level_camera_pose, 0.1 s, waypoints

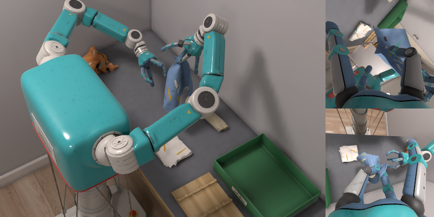R 82 1074 1169, -57 82 4, 20 9 98, 0, tips 0 -3 124, 76 0 122, 0 5 127, -85 0 118. L 2 1276 1275, 52 36 -77, 83 0 56, 60, tips 0 36 123, 95 0 110, 0 -36 123, -96 0 108. Base. Camera 1484, 1 76 65, 100 -2 0
R520769542443582504520509598000t500500500i500500500m500500500r500500500 L501819569552536423583500556060t500500500i500500500m500500500r500500500 B500500500

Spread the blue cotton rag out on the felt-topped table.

R520769542443582504519509598000t500519487i501500500m500466478r499500500 L501819567553533422583500556049t500494500i501500499m500509500r499500500
